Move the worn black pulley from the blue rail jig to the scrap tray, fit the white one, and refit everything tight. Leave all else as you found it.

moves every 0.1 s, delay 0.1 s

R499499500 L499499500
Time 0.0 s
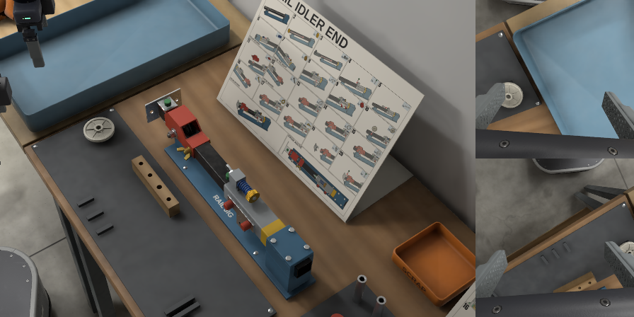C551 R397740457500600500488500599110e337669407 L398758534500600500488500599110e327672552

B501498502
B504491507
R499500499 B509482514
B514472522
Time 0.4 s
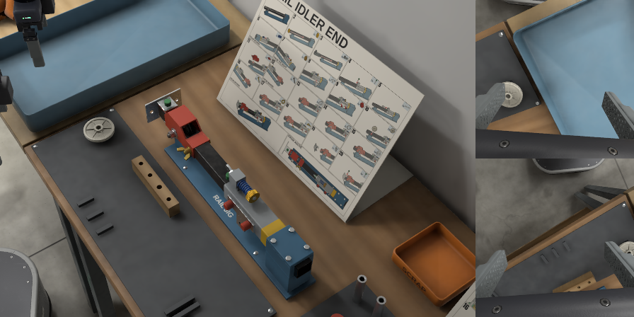C551 R398739457500600500487500599110e339669406 L398758533500600500487500599110e327672551

B519464529
B523456535
B526451539
B530445544
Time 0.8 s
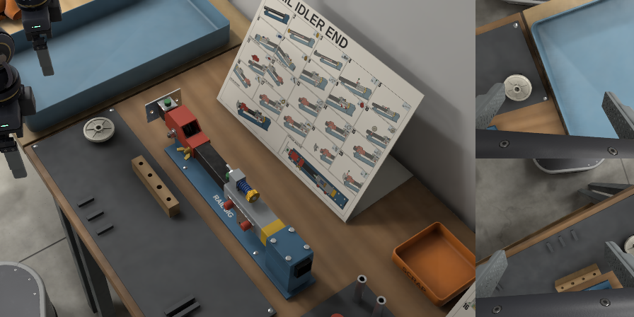C551 R411740449500600500477500597110e358669392 L404758525500600500477500597110e332672536

B533440549
B534438550
B534438551
B534438550
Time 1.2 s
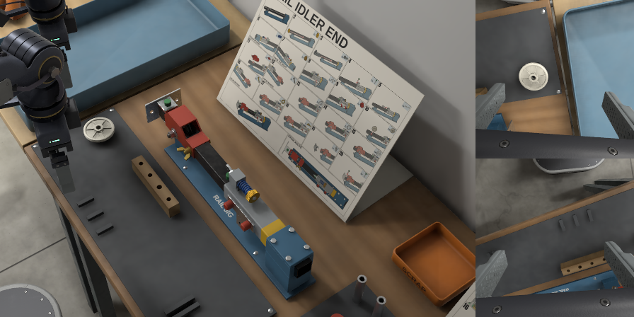C551 R431740441500600500463500593110e386669378 L413758516500600500463500593110e340672516

B534438551
B531442547
B529445544
B527450540
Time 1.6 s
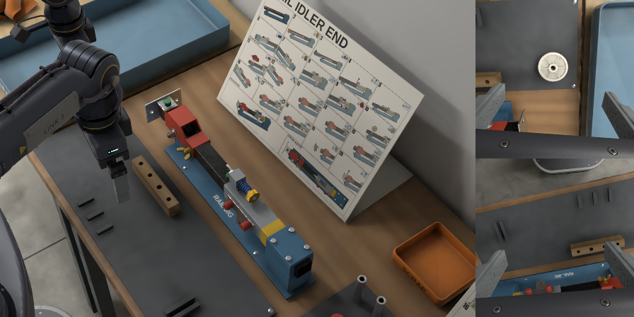C551 R451740437500600500451500587110e415669368 L423758509500600500451500587110e350672499

B523457535
B518466527
B513474520
B509482514
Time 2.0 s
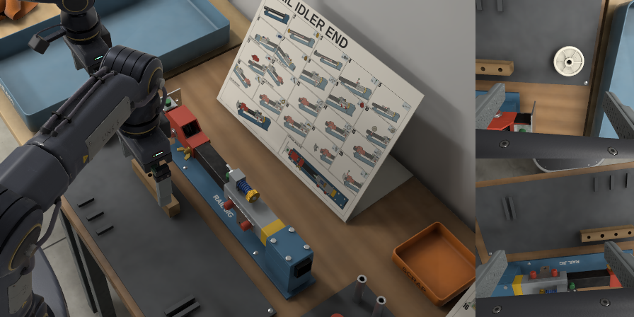C551 R463740436500600500444500583110e431669365 L429758505500600500444500583110e356672490

B504492507
hold
hold
L499500500
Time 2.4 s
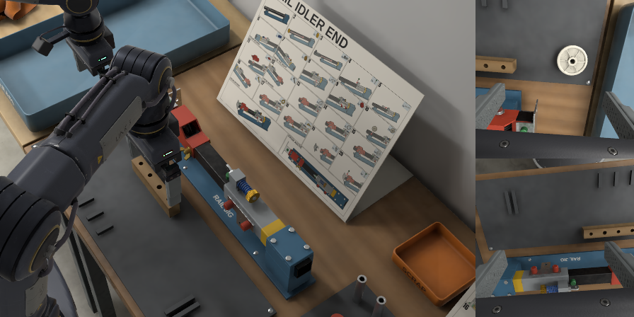C551 R465739436500600500443500582110e436669364 L430758504500600500443500582110e359672487

hold
hold
hold
hold
R498503502500491497460 L510498496500500500460
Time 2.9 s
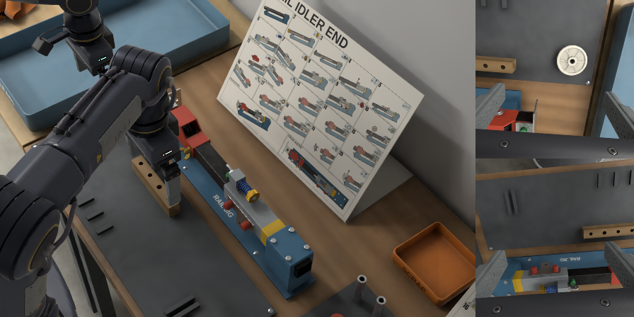C551 R465740436500600500443500582110e436669364 L430758504500600500443500582110e359672487

R498507506499480494460 L523496492500500500460
R497513510498466490460 L539494488500500500460
R496516512497456486500 L550493485
R495517513498453485500 L555492483500500499460
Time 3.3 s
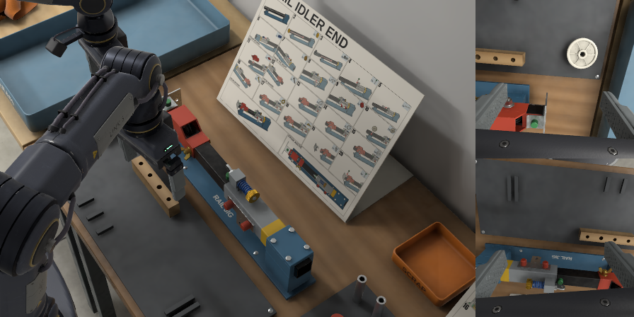C551 R465743439510599500419508558108e436669366 L442756501499600500443500582091e371673489

R495518514498451485460 L557492482500500499460
R495518514498452485462 L554494484500500500460
R495517515497452484500 L552497485501500500473
R495517515496452483500 L543509488
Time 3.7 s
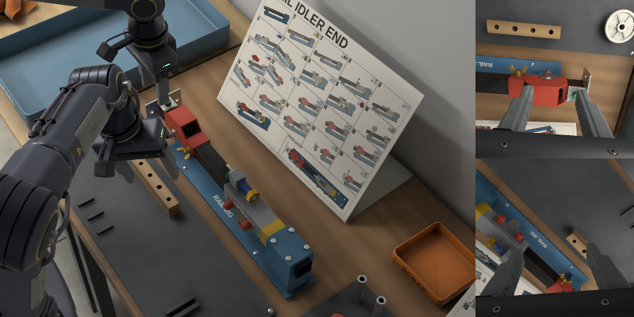C551 R463751445529595510405530492059e436669366 L465754495499600500443500582033e392679488

R496518515494455481500 L531520493500500499500
R497520516490461474500 L519525497
R498520518487468467500 L510520500
R499521519485471462500 L504512500
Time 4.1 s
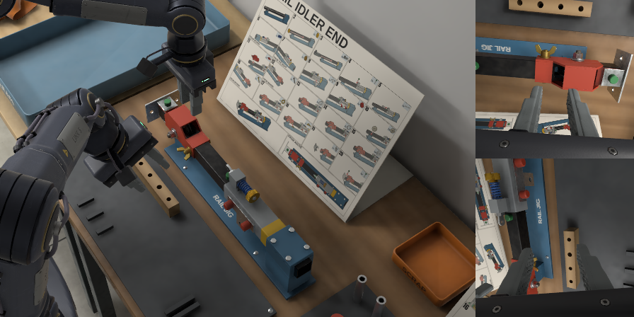C551 R462759451548585523440550438048e436668374 L478761492499600500443500582028e402685488

R500521519484472460500
R501521519485473459500e475509575 L499500500
R500520520486473459500
R500520520485472458500
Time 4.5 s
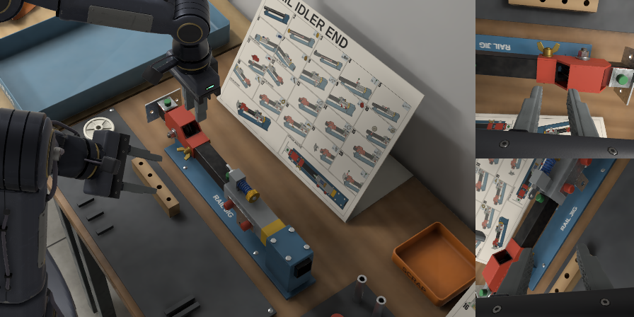C551 R462769459578554533501550414048e426672404 L478763492500600500442500582028e402685488

R502520520485473460500
R507520520486478465500
R512520520487484469500
R515515516490491477500
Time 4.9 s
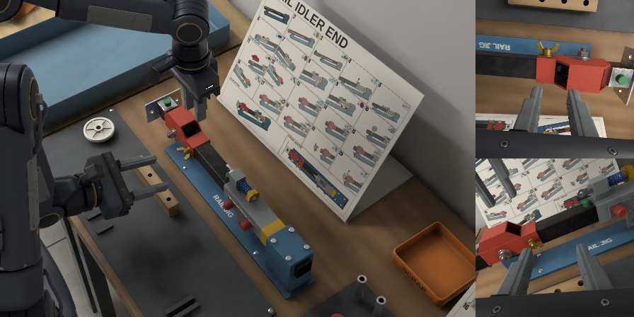C551 R464777468582519553551518416048e415690434 L478763493500600500443500582028e402685488

R514511511493496485500
R509504505497499493500
hold
hold
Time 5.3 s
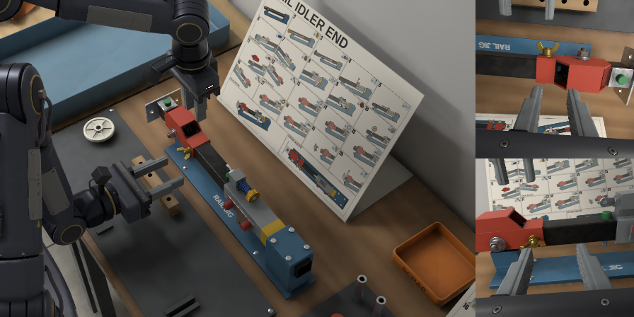C551 R469781472582508557557500418048e414698441 L478763493500600500443500582028e402685488

hold
hold
hold
R499499499 L499498498
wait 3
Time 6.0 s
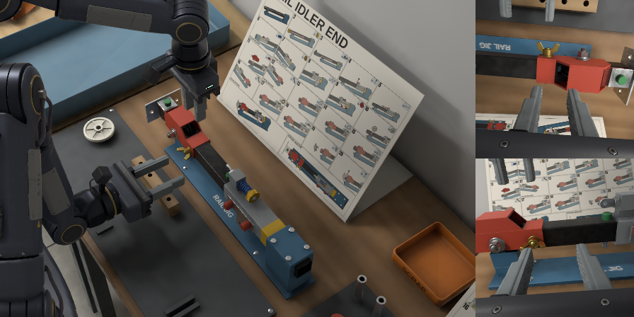C551 R469781472582509557557500418048e414698441 L478763492500600500443500582028e402685488

R503496501 L509507501
R507493504500499500500 L518516503
R513490507 L521529503
R515490509 L516536502
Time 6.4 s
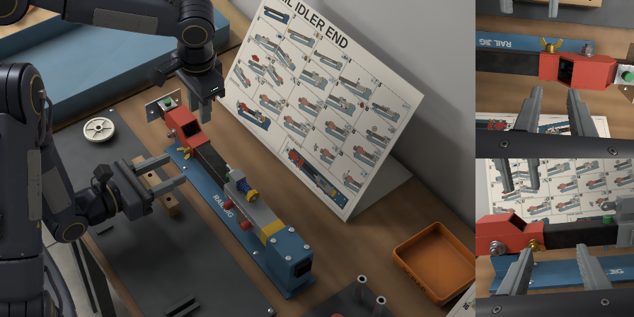C551 R471779474581509558558500418048e416696439 L483768493500600500442500582028e409690488

R514492509 L507537500
R512496508 L499531498
R509498506 L497522497
R506499504 L497513498
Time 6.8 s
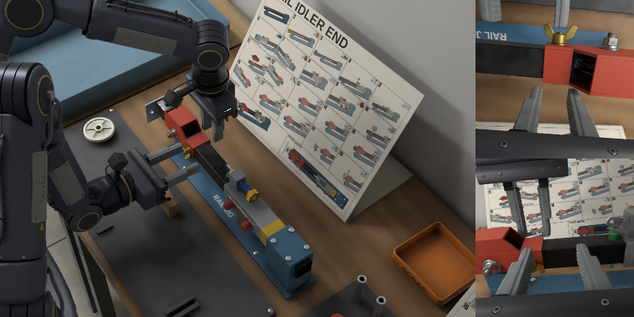C551 R476777478581509558558500418048e419694438 L485782493500600500443500582028e413694489

R503499501 L498506499
hold
hold
L500499499500500500472
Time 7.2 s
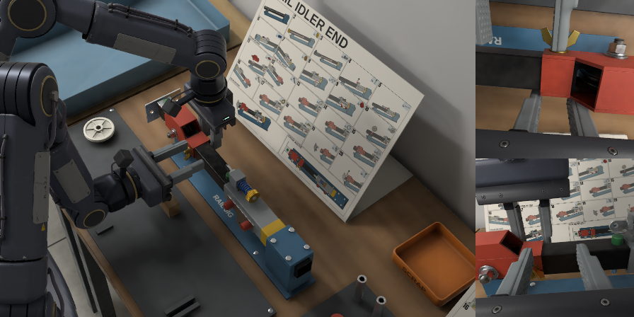C551 R478777479581509558558500418048e420695438 L485785493500600500443500582028e413694489

hold
hold
hold
hold
L499499499
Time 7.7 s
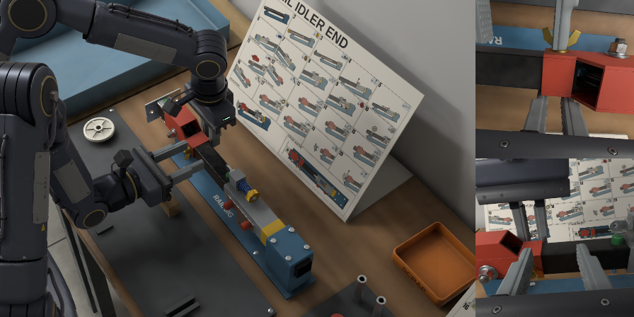C551 R478777479581509558558500418048e420695438 L485785493500600500443500582014e413695489

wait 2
R494504507
R490510513
R491519511
R497524503
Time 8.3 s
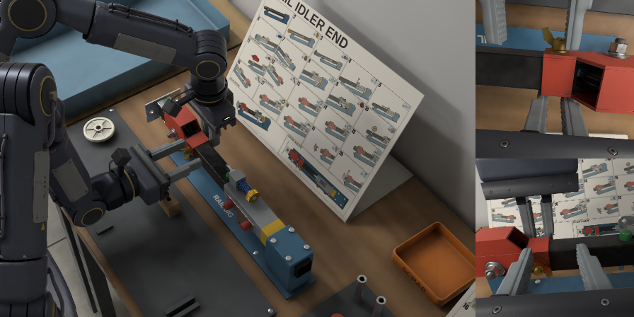C551 R475780482581509558558500418048e418698441 L485785493500600500443500582014e413695489

R503526493
R508519487
R511506482499500500500
R512496480
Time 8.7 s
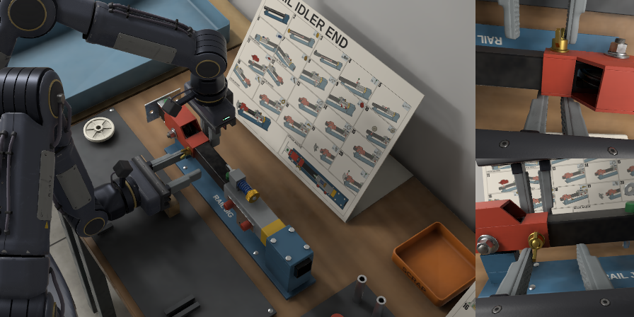C551 R476788480581508558558500418049e419705446 L485785493500600500442500582014e413695489

R509483484
R504472493
R496472504
R490479511
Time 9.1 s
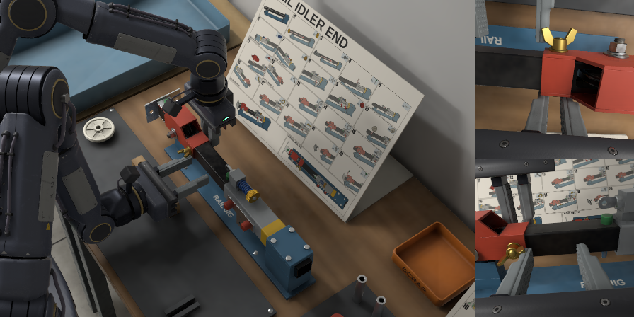C551 R480781475581509558558500418048e421697440 L485785493500600500442500582012e413695489

R486492517
R486503518
R490516514
R495526505
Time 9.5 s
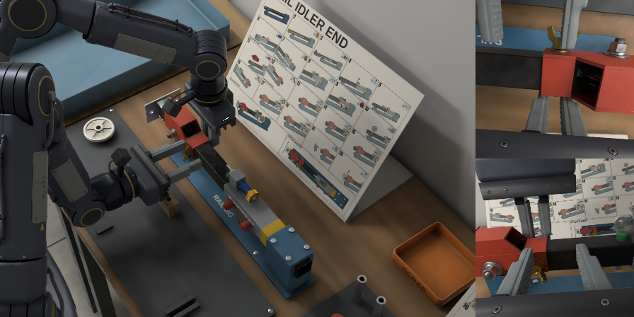C551 R475779482582509557557500418048e417698441 L485785493500600500443500582012e413695489

R502527494e501527519
R508521486
R512508481
R512496481
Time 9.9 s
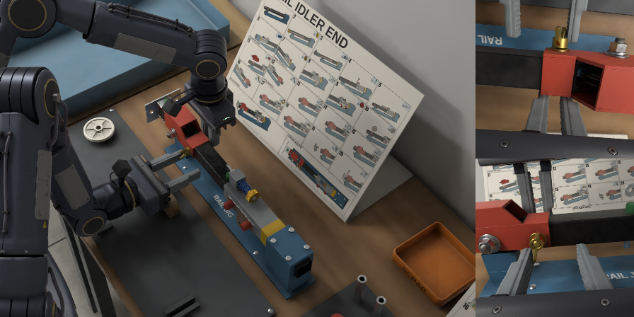C551 R477788479581509558558500419049e419706446 L485785493500600500442500582012e413695489

R509483485
R503473493
R496473503
R491477510
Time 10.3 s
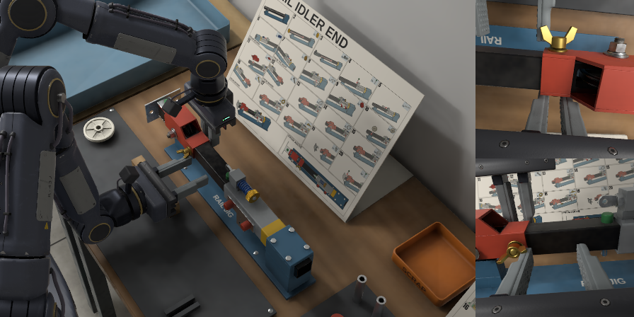C551 R480781475581509558558500418048e419697440 L485785493500600500442500582012e413695489

R487491517
R487502518
R490515514
R494525505
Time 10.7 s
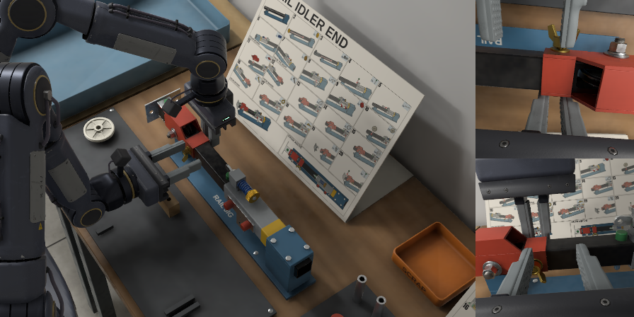C551 R475779481581509557558500418048e416698441 L485785493500600500443500582012e413695489

R501528495
R507523487
R511509482
R512497480
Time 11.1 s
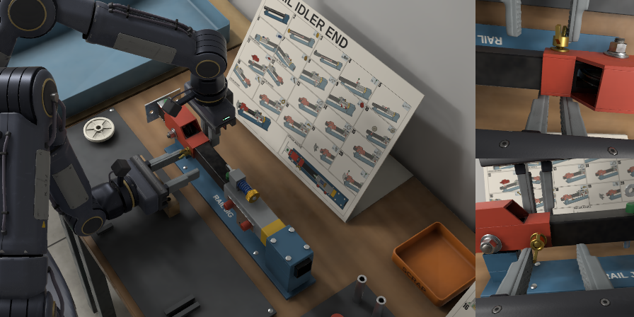C551 R476788479581509558558500418049e418706446 L485785493500600500442500582012e413695489

R509484484
R504474492
R497473502
R492477510
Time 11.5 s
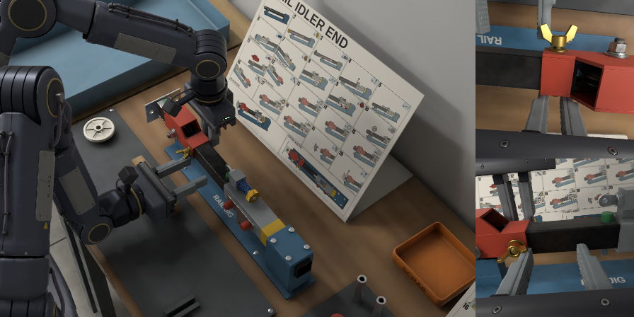C551 R479782475581509558558500418048e419698441 L485785493500600500442500582012e413695489

R487489516
R487501518
R489514514
R494525506
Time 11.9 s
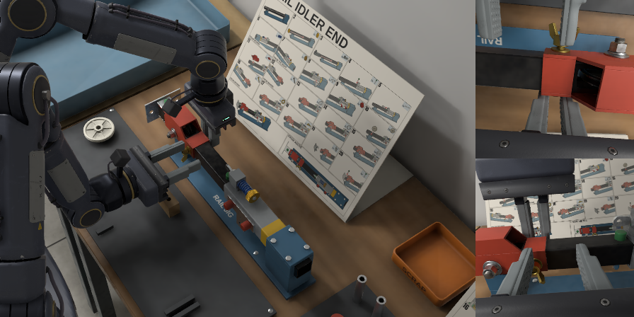C551 R475779481581509557558500418048e415697440 L485785493500600500443500582012e413695489

R501528495
R507523487
R511510482e506512508
R512498481
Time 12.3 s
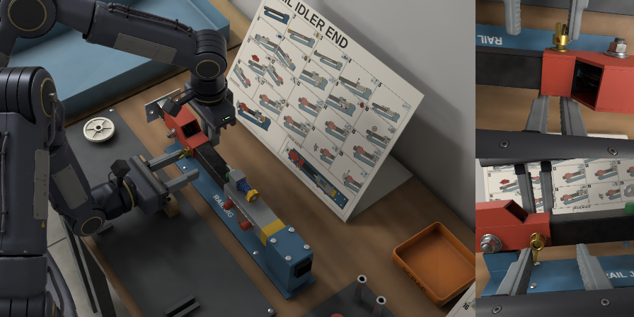C551 R476788479581509558558500419049e417706447 L485785493500600500442500582012e413695489

R509484484
R504474491
R497472502
R492476510
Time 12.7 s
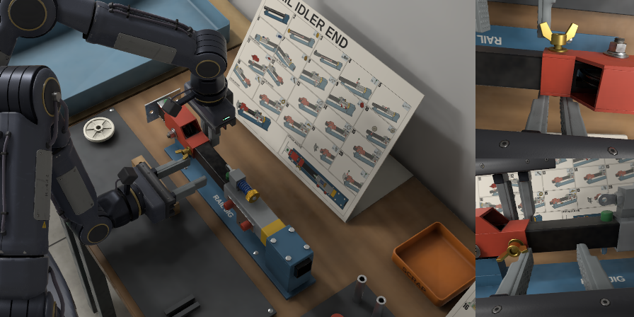C551 R479782475581509558558499418048e417698441 L485785493500600500442500582012e413695489

R488488516
R487500518
R489514514
R494525507
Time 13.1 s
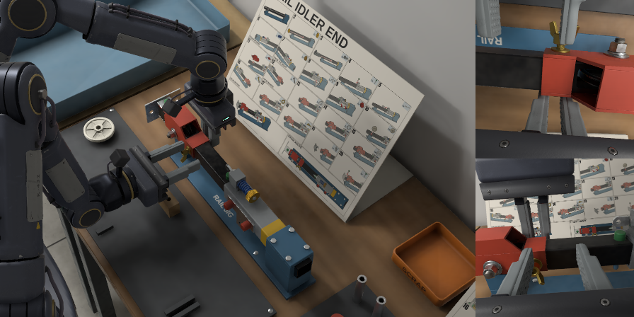C551 R475778481581509557558500418048e414698441 L485785493500600500443500582012e413694489

R501528496
R505522491500500500482
R499501501
R491484513
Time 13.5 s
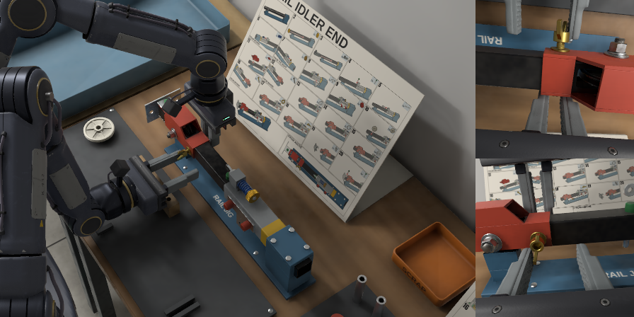C551 R475788480582509557557500418048e415705446 L485785493500600500442500582012e413695489

R490483513
R496493505
hold
hold
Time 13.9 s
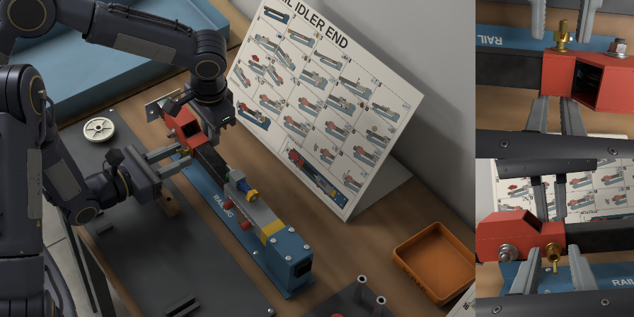C551 R473783484581509557558500418030e413701443 L485785493500600500442500582012e413694489

R499499499500500500470
hold
hold
hold
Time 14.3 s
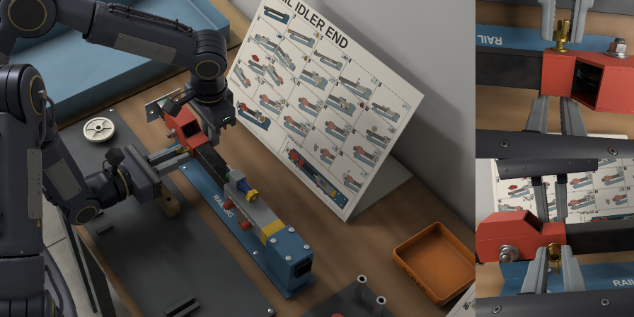C551 R473783485581509557558500418014e413701443 L485785493500600500442500582012e413694489

hold
R498499498
R497499497
hold
hold
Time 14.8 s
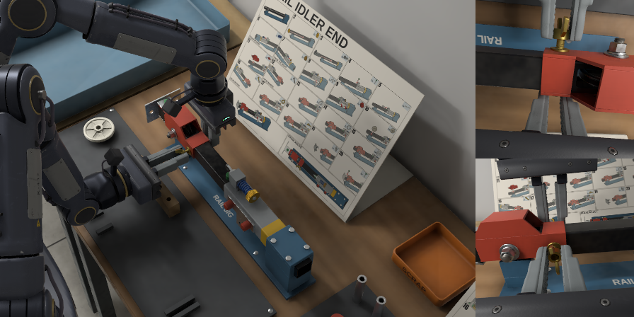C551 R472783484581509557558500418014e413701443 L485785493500600500442500582012e413694489

hold
R496499495
R492497490499500501500
R490494477496500507500
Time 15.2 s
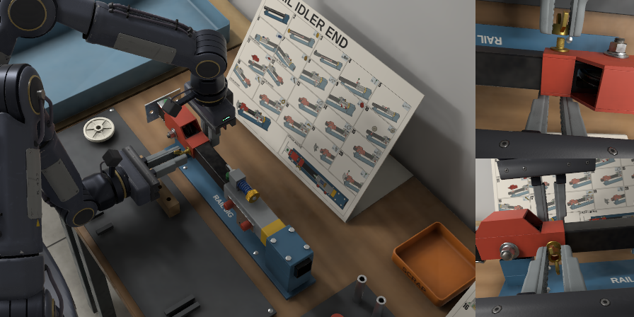C551 R471783483581509557558500418014e413701443 L485785493500600500442500582012e413694489

R490491465491500514500e506458463
R493490457485500521500e513443440
R497492455482501525500e522440421
R499495458482501526500e526449415
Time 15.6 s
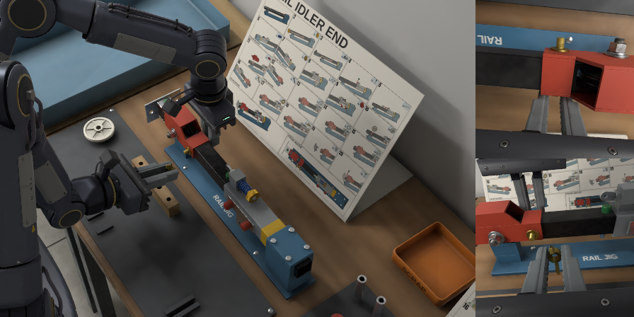C551 R468779467575540552557499418014e417680421 L485785493500600500442500582012e413695489

R498498467485500523500e520466429
R498500477488500518500
R498502482489500515500
R498502482489500515500
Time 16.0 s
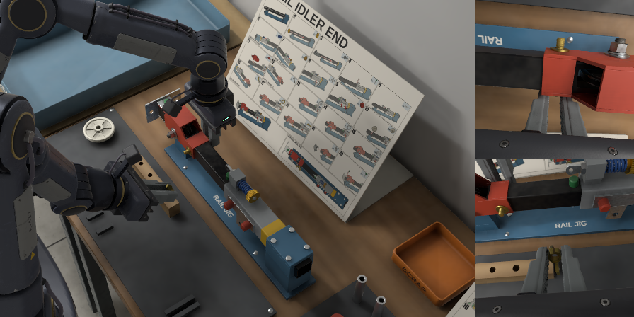C551 R468779456560568542557500418014e423669397 L485785493500600500443500582012e413695489

R498501482490500515500
R498503484490500515500e517497476
R498507485489500516500e533501479
R499510485487500517500
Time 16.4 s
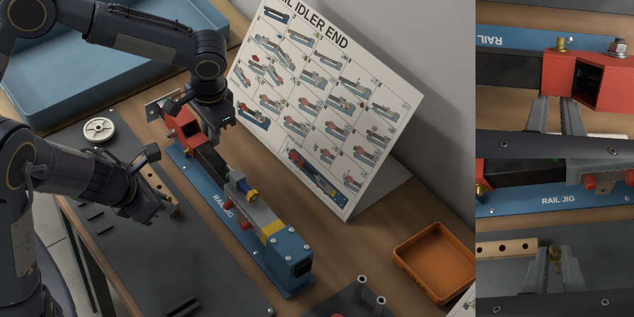C551 R467781449543585530557500418014e430668387 L485785493500600500443500582012e413695489

R498510485488499518500
R497510485488499518500
R497515482485500521500
R496523477480500528500
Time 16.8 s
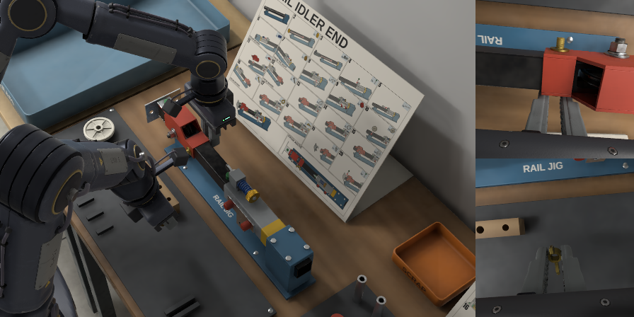C551 R467785444523596516557500418014e440670383 L485785493500600500443500582012e413695489

R496529479482499527500
R497532487489499518500
R497527494496500507500
R498519497
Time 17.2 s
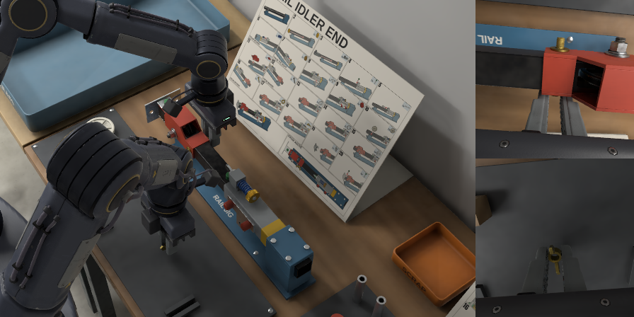C551 R466798437493600495558500418014e457679392 L485785493500600500443500582012e413694489

R499509498500500500515
R500503500
hold
hold
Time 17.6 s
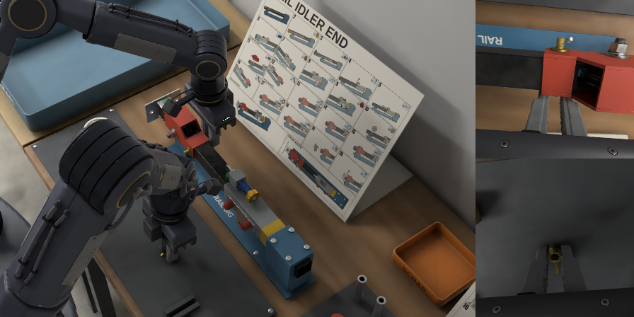C551 R466801437492600495558500418023e458680394 L485785493500600500443500582012e413694489

hold
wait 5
R498500500
hold
hold
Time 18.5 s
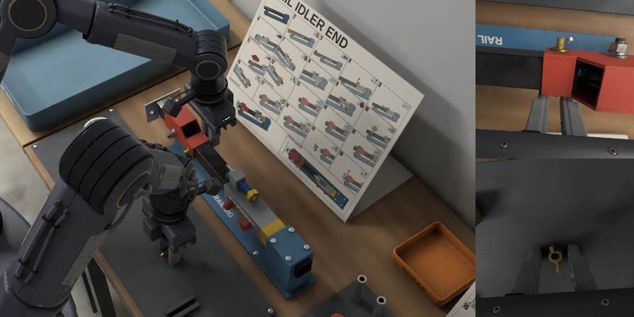C551 R466801437492600495558500418029e458680394 L485785493500600500443500582012e413694489

hold
R499491500500500499500
R500481502501500497500
R500471511506500490500
R500468520512500482500
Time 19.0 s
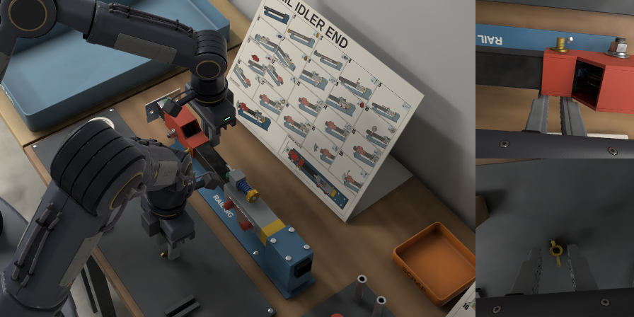C551 R466796438496600497558500418029e456678392 L485785493500600500443500582012e413694489

R499470525516500477500
R499476527517500475500e457484498
R500480527517500475500e453487509
R499483525515500478500
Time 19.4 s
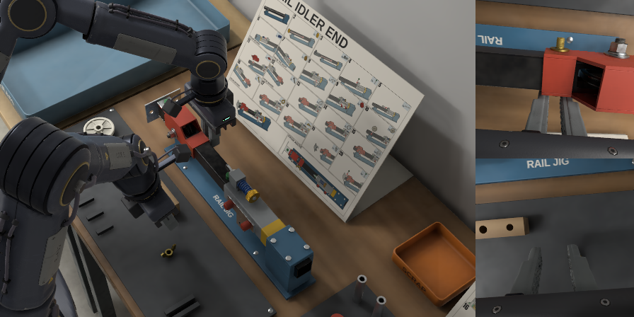C551 R467784450532592521558499418029e436670388 L485785493500600500443500582012e413695489

R498488520513500482500
R499492517511500484500
R499492515510500485500e458503525
R499492515510500485500e475505520
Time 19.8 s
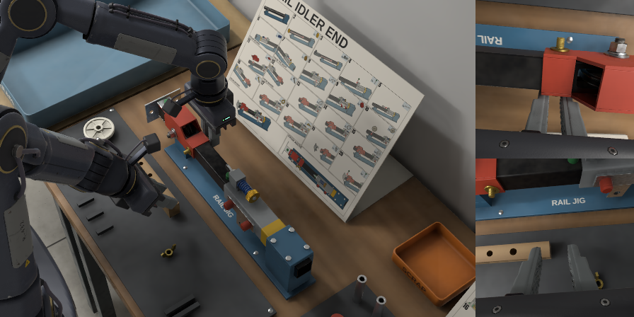C551 R466780457552578536558499418029e417669397 L485785493500600500443500582012e413695489

R500493516511500484500e494507521
R500496522515500479500e499515540
R499500529519500473500
R497503534522499471500e480546580
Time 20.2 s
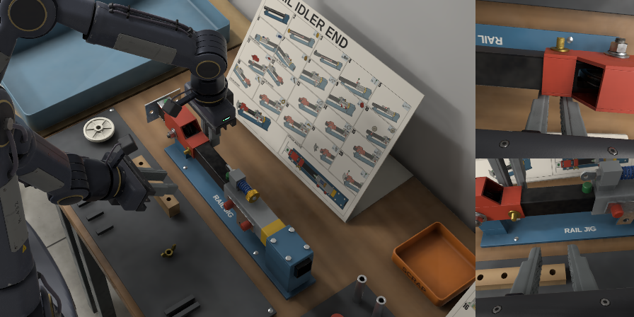C551 R467778464568557546557498418029e415672405 L485785493500600500443500582012e413694489

R498504536523499470500e485561584
R502505534521499471500e487569574
R509506528515500479500e492557552
R515506523509500487500
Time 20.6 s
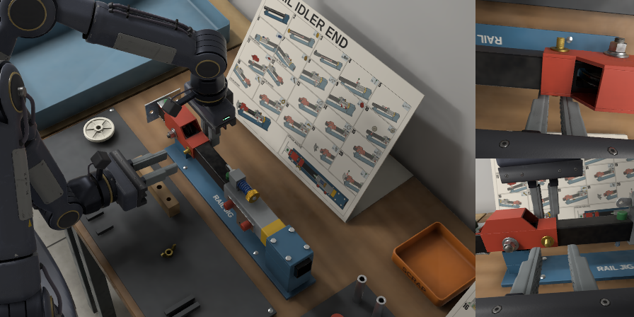C551 R467781480581508558558500418029e407700441 L485785493500600500443500582012e413695489

R518501516
R517501511
R512499507
R507500504
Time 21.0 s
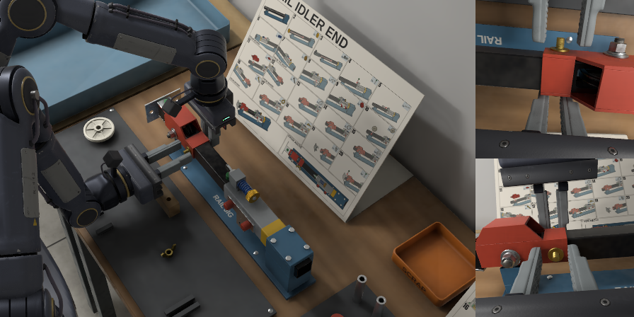C551 R474782486582502558558500418029e410704445 L485785493500600500443500582012e413695489

R503499501
R501499499500500500471
hold
hold
hold
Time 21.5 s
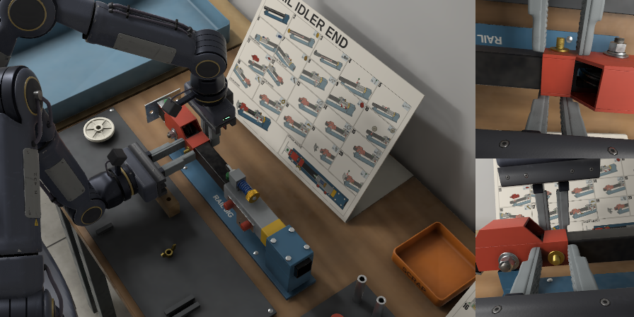C551 R474782486581502558558500419028e411704445 L485785493500600500442500582012e413695489

hold
hold
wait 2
R497500497
R493499494
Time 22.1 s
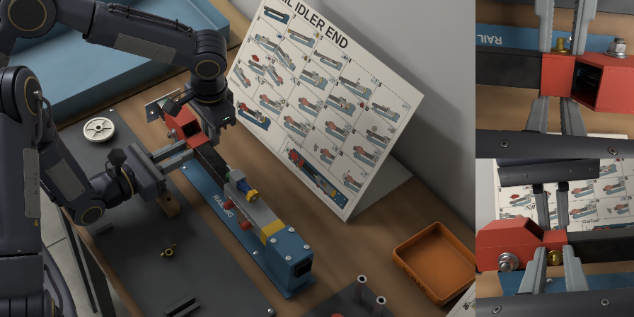C551 R475782486582502558558500418018e410704445 L485785493500600500442500582012e413695489

R487498491
R482497487499500501500 L499499499500500500517
R476495481495500508500
R473492476489501516500
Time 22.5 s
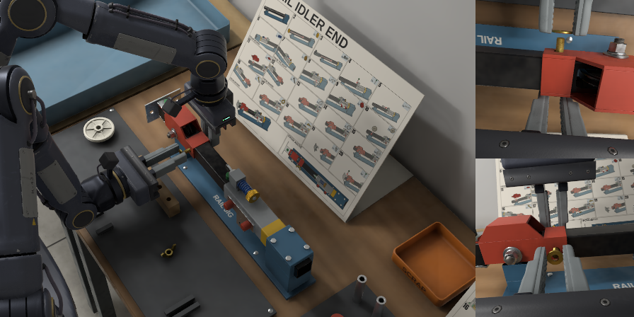C551 R470781483582503558558500418018e408703444 L485785493500600500443500582012e413695489

R472491474483501524500e507436437
R473492473479501530500e517435421
R474496473478500532500 L500499499
R475501476479500532500
